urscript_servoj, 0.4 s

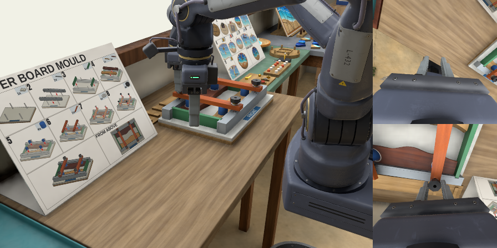R joints -8 56 25 66 -41 75 -154, 567 -35 109, 0 -1 -100, -24 97 -1, 32. L joints -74 -12 -70 116 -33 73 45, 331 298 192, 0 0 -100, 48 -88 0, 31. Torso joints 449. Base. Camera 5 892 515, 45 -77 -45, -86 -50 0
servoj([-0.1424, 0.9688, 0.4439, 1.1580, -0.7102, 1.3169, -2.6792]) # right
rq_move(182) # right
servoj([-1.2994, -0.2110, -1.2298, 2.0204, -0.5741, 1.2730, 0.7773]) # left
rq_move(184) # left
set_torso([0.449])
set_base([0.000, 0.000, 0.0000])

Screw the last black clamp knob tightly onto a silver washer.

servoj([-0.1417, 0.9635, 0.4445, 1.1634, -0.7087, 1.3169, -2.6794]) # right
rq_move(255) # right
servoj([-1.2975, -0.2130, -1.2264, 2.0214, -0.5758, 1.2740, 0.7792]) # left
set_base([0.000, 0.000, -0.0003])
